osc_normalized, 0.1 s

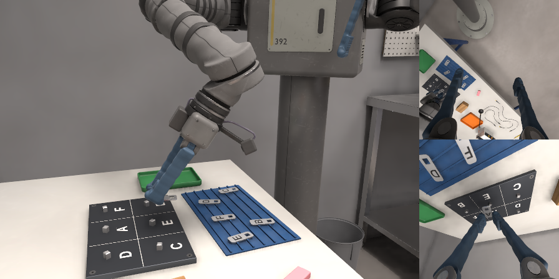R 649 -106 872, 29 -46 -84, 85 53 0, 16. L 400 222 1108, 0 0 -100, 11 99 0, 124. Camera 1123 240 1128, -86 -44 -27, -45 89 0

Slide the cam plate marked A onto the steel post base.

[0.088, -0.084, -0.005, 0.000, 0.003, -0.048, 0.75, 0.000, 0.000, 0.000, 0.000, 0.000, 0.000, -1.00]
